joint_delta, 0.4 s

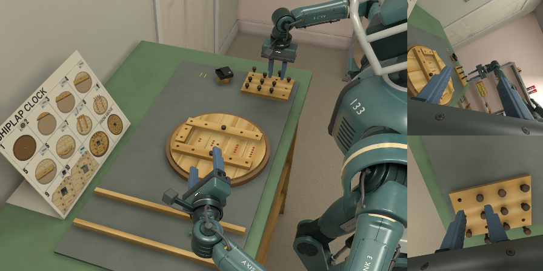R joints 105 93 -112 117 -94 84 -61, 337 -435 102, 1 0 -100, 100 -9 1, 30. L joints 26 71 -30 112 -20 45 -35, 434 182 268, 26 -97 0, -62 -16 77, 73. Torso joints 413. Base. Camera 244 915 1054, 19 -71 -68, -97 -24 -1

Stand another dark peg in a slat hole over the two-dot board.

R502600458442464468354500 L499499499499499500499500 T501 B500500500
